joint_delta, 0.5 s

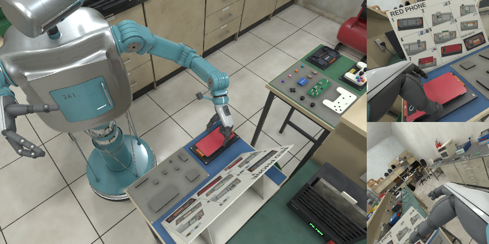R joints 84 35 -40 141 45 -98 148, 449 -67 428, 47 85 -23, 84 -51 -19, 96, tips 15 -12 123, 21 106 124, 4 106 125. L joints -9 49 26 111 63 -64 24, 438 440 51, 13 -40 -91, -96 -29 -1, 54, tips 15 0 124, 15 -94 125, 6 -44 74. Torso joints 310. Base. Camera 907 107 930, -54 22 -81, 40 91 -2

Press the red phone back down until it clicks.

L505516484523459483530488t500491493i500511488m500500500
